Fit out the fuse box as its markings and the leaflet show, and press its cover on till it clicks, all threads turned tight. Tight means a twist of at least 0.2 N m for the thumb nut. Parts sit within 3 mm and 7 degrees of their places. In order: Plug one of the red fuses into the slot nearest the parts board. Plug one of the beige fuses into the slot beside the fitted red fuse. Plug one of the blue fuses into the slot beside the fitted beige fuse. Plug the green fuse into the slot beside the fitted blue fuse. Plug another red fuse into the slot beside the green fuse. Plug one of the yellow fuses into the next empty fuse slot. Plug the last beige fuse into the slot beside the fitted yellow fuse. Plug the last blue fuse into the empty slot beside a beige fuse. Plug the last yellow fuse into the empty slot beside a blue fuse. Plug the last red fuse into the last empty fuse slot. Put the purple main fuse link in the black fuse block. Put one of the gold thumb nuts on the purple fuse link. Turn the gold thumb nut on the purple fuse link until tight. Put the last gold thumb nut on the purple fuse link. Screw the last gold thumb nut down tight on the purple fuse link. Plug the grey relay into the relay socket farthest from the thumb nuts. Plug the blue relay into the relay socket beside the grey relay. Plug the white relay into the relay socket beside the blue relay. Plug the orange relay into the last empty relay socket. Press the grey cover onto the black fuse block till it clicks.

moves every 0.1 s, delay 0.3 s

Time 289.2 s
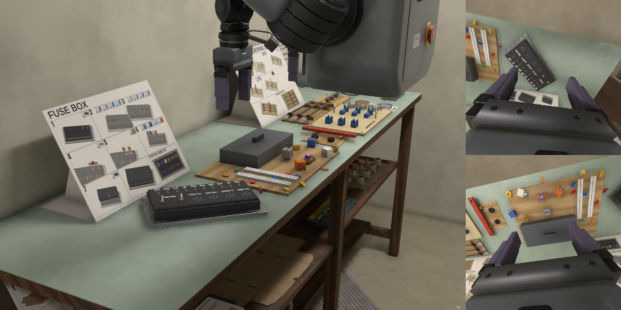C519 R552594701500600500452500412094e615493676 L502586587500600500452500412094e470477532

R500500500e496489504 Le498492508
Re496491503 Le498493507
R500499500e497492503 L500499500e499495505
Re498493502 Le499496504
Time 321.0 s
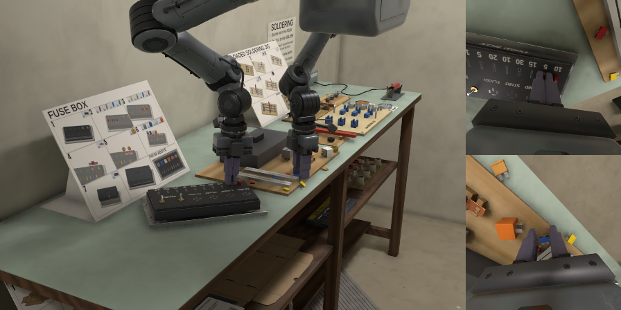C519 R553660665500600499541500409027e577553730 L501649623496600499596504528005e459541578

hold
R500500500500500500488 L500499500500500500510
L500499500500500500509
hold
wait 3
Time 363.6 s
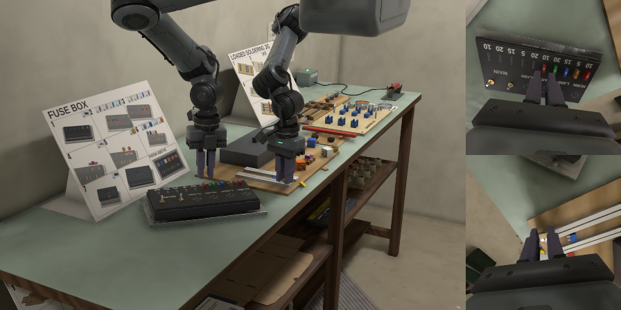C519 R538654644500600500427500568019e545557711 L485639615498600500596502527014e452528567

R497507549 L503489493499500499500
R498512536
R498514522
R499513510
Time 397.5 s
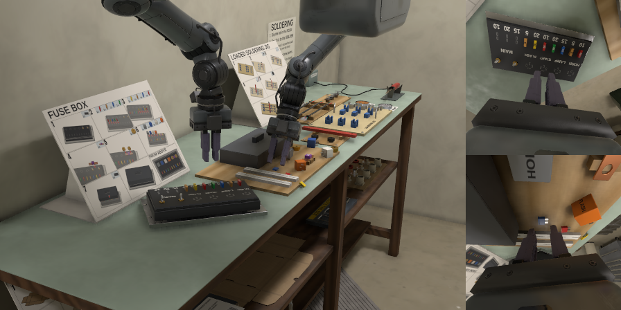C519 R535654676478588458596513476028e601546736 L488627608500600499596500529014e449520559

R504495501520458502500
R503495500518458500500e465502498
R503497501516461498500
R502499502513466496500
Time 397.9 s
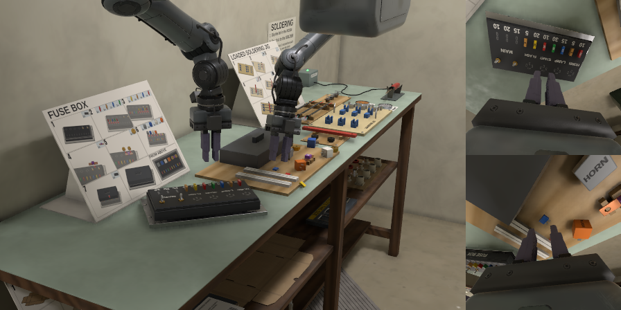C519 R536651676489597479590519540028e593546737 L488627608500600499596500529014e449520559

R503503500509476496500
R502505500505487498500
R501505500502495499500
hold
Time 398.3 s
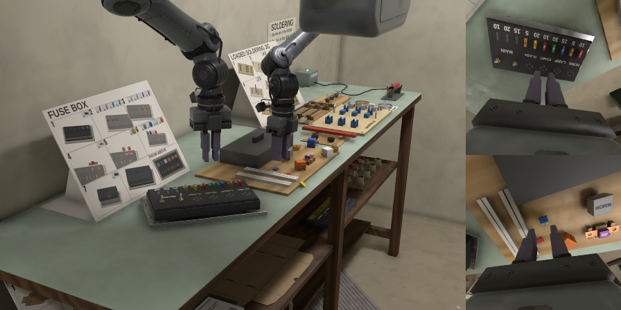C519 R537650677499600497554503584028e579547735 L488627608500600499596501529014e449520559

hold
R501500500500500500500
hold
R500500500
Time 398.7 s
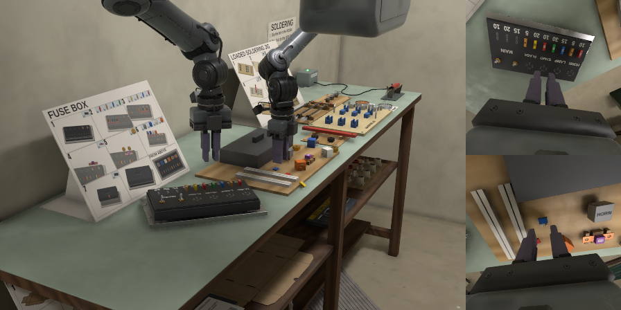C519 R538652677500600500548500588028e575548733 L488627608500600499596500529014e449520559

hold
R500502500
R501504501500499500500
R502508500
R501511500500499500500
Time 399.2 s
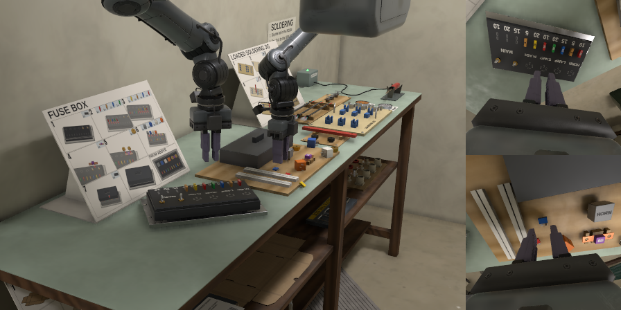C519 R538652677500600500548500588028e575548733 L488627608500600499596500529014e449520559

R501513500
R500513500
R500510500
R500505500
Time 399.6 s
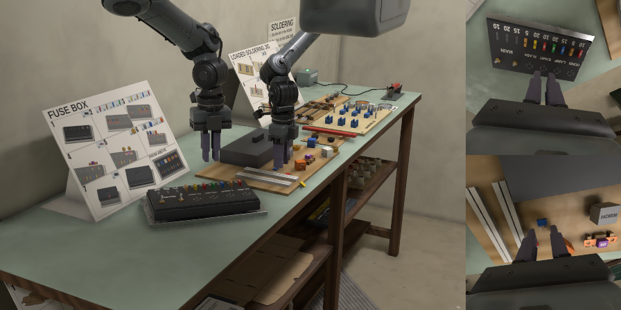C519 R538656677500600500546500589028e575550732 L488627608500600499596500529014e449520559

hold
hold
R500500500500500500486
hold
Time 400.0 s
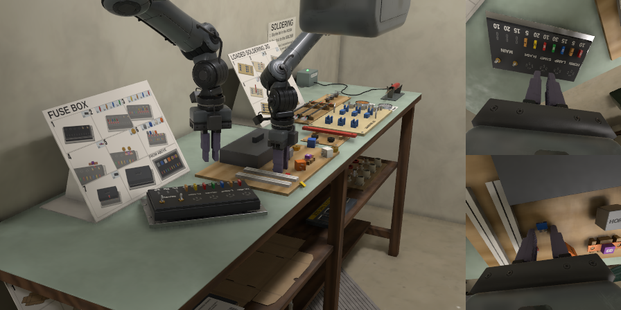C519 R538660677500600500546500589028e575551731 L488627608500600499596500529014e449520559

hold
hold
hold
hold
R500500500500500500496 L501500500501500499500
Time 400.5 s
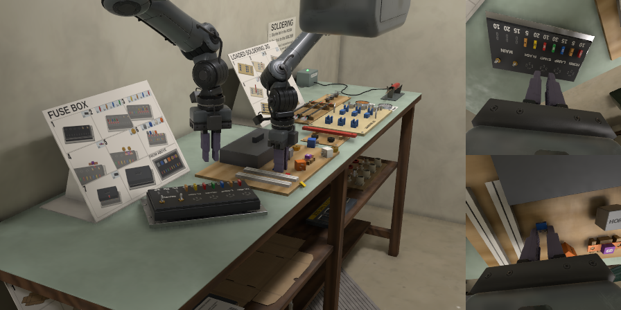C519 R538660677500600500546500589018e575551731 L488627608500600499596500529014e449520559

R500496500 L505500501502499497500
R499491498500498501500 L510499503504497494500
R495484492498493504500 L517498506507495490500
R490479482495487508500 L524497508509493486500
R483476470493478514500 L529497508510492483500
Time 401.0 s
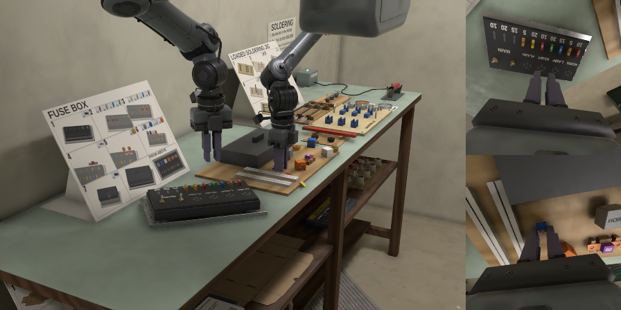C519 R538658677500600500546500589018e575551732 L490627608503600501595497530014e449520557

R479476461492472519500e510491507 L531497509511491481500
R476475456493469524500e510494504 L531496509511491480500
R475475455495468527500 L530496509510492480500
R475474455497469528500 L529495510509492480500
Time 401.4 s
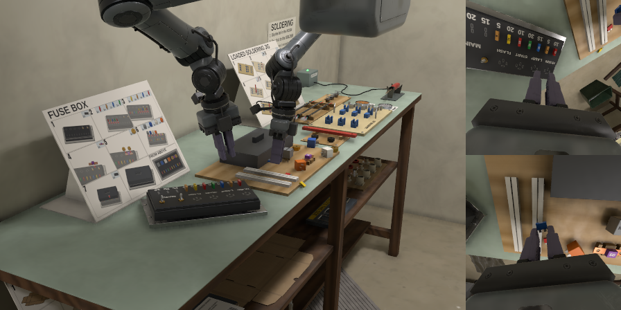C519 R533649667485598490521513597018e577548734 L501626612524596516588472538014e450523546

R475474456499471529500 L526495511508493481500
R477476461501475528500 L520497510506495485500
R482480468502480524500 L513499509504496489500
R489487480501488516500 L505500507502498494500
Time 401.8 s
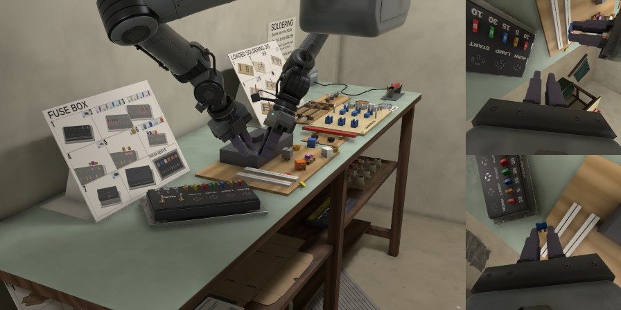C519 R521637645455584468462515592018e580548734 L515624617549580535568440542014e454531532

R494494490500494509500 L501500505501499498500
R497498496
L500501500
hold
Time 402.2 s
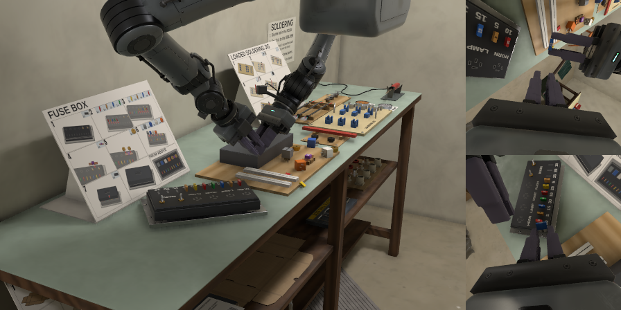C519 R516631635443571459443501582018e580552732 L518623620556573540560431541014e456534532

hold
L497502508
L494504516500501499500
L492505523
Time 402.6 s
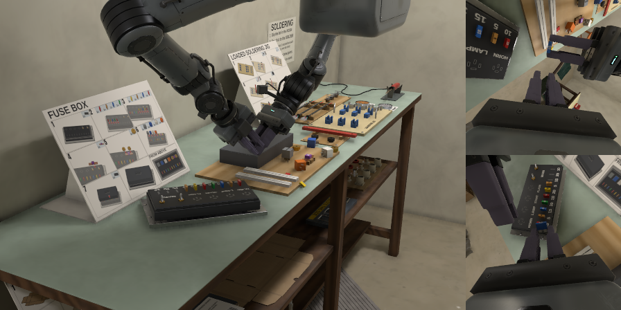C519 R515630635443571459442501582018e580552732 L518624620556573540560431542014e456535531

L491506525500500499500e497504524
L493506521e498503521
L495504515e499502515
L497502508
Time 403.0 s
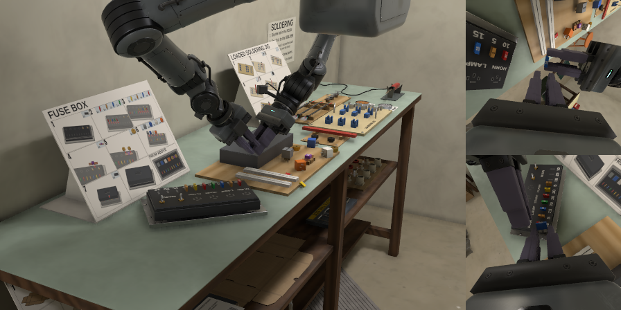C519 R515631635443571459442501582018e580552732 L516625627557572540559431541014e455536537

L499501503500500500486
hold
hold
hold
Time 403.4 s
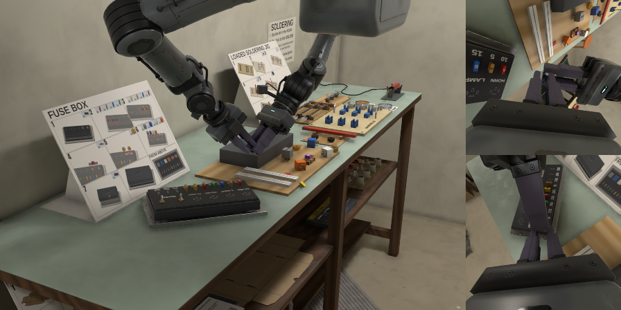C519 R515631635443571459442501582018e580552732 L514627633557572540559430541014e454537544

hold
hold
R500500500500500500510
R500500500500500500509
hold
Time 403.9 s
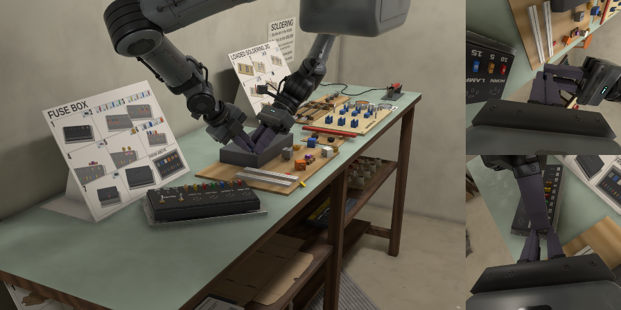C519 R515631635443571459442500582018e580552732 L514627633557572540559430541005e454537544

hold
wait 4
R501500500 L499500500
R504498502 L497498498500500501500
R508498504500502497500 L492496496500500502500
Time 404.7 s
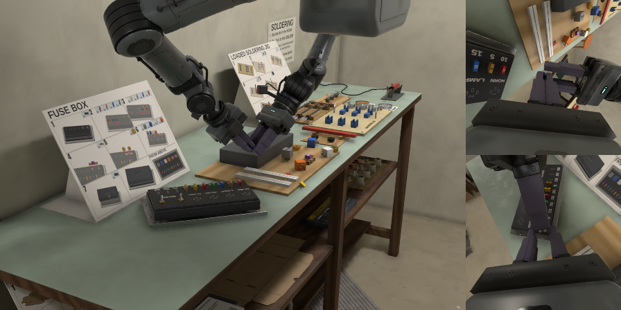C519 R515631635443571459442500582027e580552732 L514627633557572540559430541005e454537544

R515502507499507491500 L481498491498502506500
R522507509498513484500 L469502486496504512500
R530515511498519478500e502498502 L457510482493507519500
R535521512498524474500e497501499 L448518479490509524500
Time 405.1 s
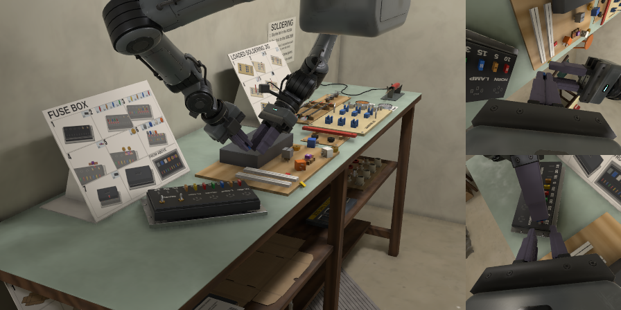C519 R519630637445574461446504584027e582551733 L509626631554575538562434541005e453534543

R536523513500527474500 L443522477488511526500
R536523513502528474500 L442522477487512526500
R536523512504529476500 L447521479487511524500e497489530
R535522513506529478500 L454519482488509521500e499493530
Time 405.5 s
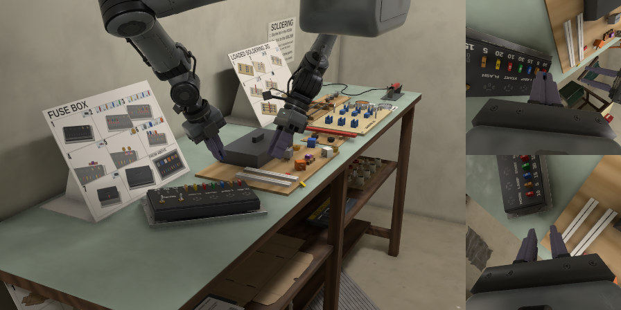C519 R532637641461588473477519595027e583551733 L491632623535591524582458540005e451528545

R533522512507527480500 L468517487491507514500
R529522511508525483500 L482515492495504508500
R521519507506518488500e492519481 L492513496497502504500
R513514504504510493500 L498510499
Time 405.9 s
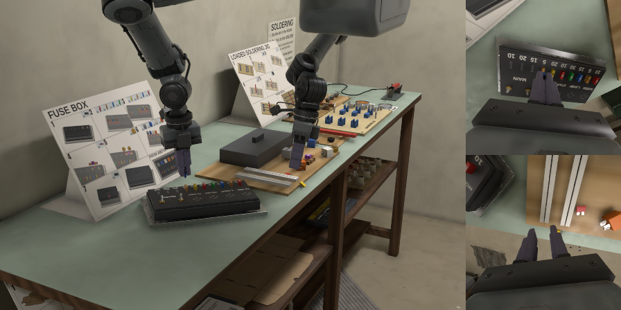C519 R549648648488599492530511595027e581561726 L469641614504600502596495529005e450523558

R506509503502504496500
L500502500
hold
hold
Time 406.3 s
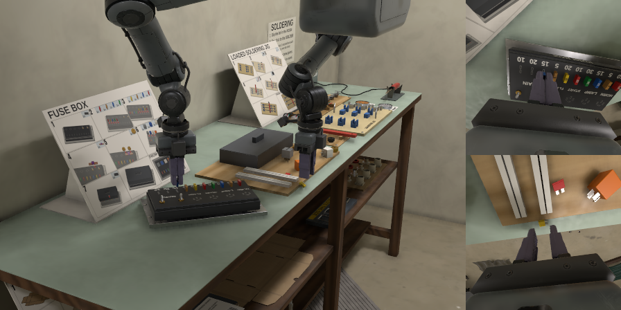C519 R555654650500600500547500588027e579566720 L467645613501600500596499528005e450526560

hold
R500506499 L500501501
R500512500500501501500 L500502501501499500500
R501515500
R501515500 L501502500
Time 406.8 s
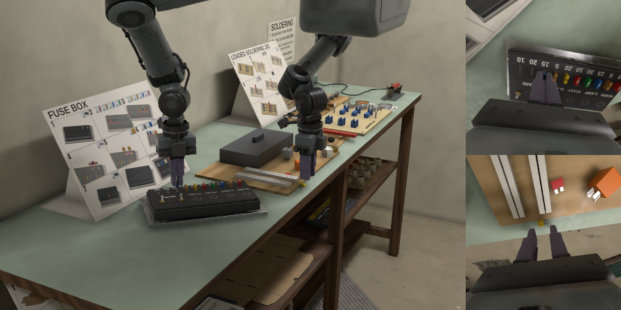C519 R555654650500600500547500588027e579566720 L467646613501600500596499528005e450526560

R499511500 L500504499
R500505500 L500505499
R500502500 L501506499
L501507499
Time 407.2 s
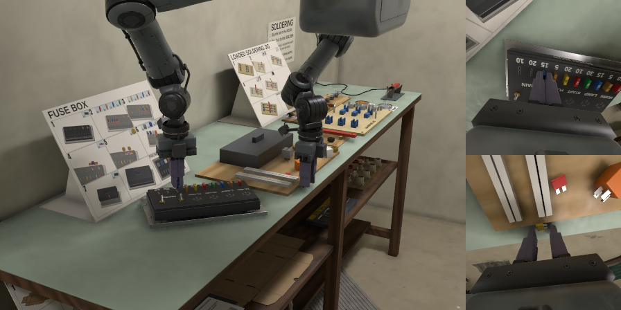C519 R555660650500600500548500588027e580567720 L467647613501600501596499528005e450526560

L501508500
L501510500e502509498
Le502509498
hold
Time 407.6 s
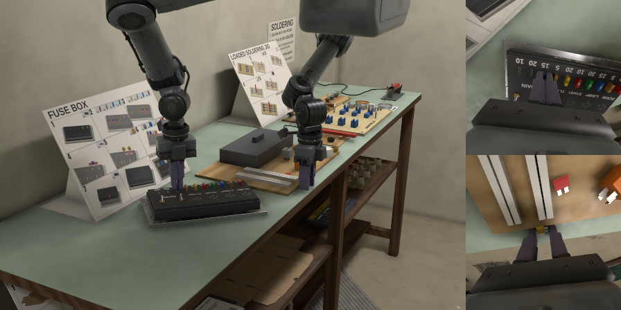C519 R555662650500600500548500588027e580567720 L467648613501600501596499528005e451527560

L501506500e502507498
L500501501e501505494
L500499501e501504496
Le500500499
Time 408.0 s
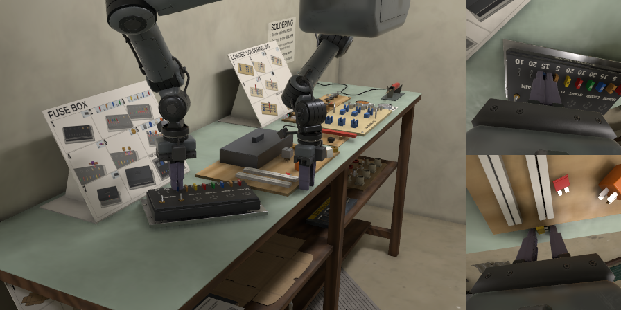C519 R555662650500600500548500588027e580567720 L467649613501600501596499528005e451529559

hold
hold
R500500500500500500473 L500499501500500500510
L500499501500500500509
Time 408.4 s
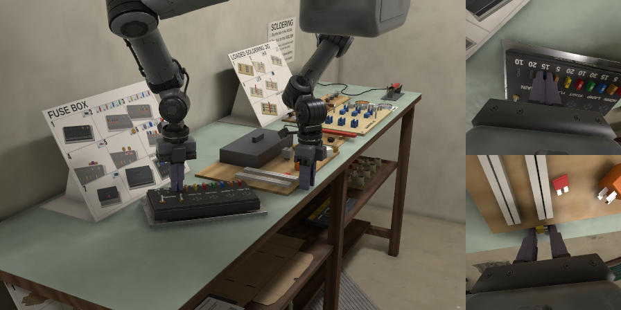C519 R555662650500600500548500588027e580567720 L467649613501600500596499528005e451530558

hold
hold
hold
hold
R500499500 L500499499
